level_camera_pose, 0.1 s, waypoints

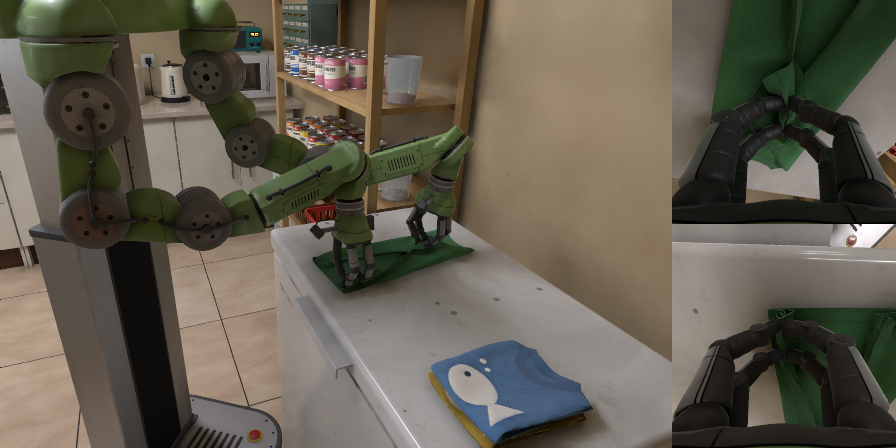R 44 537 890, 7 99 -12, -44 14 89, 0, tips 19 -10 144, 18 6 143, -18 8 143, -18 -8 143. L 228 530 1065, -14 98 10, -79 -17 58, 0, tips 18 9 144, 18 -7 143, -18 -8 144, -18 7 143. Base. Camera 560, 0 42 91, 100 -1 0
R511634473507599488456514589000t500500500i500500500m500500500r500500500 L557632516486598510421483558000t500500500i500500500m500500500r500500500 B500500500

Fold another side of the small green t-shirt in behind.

R511634472506599488456513589000t500521489i500473484m500473483r500529483 L557632516486598511421482559000t500480489i500527484m500530482r500472482
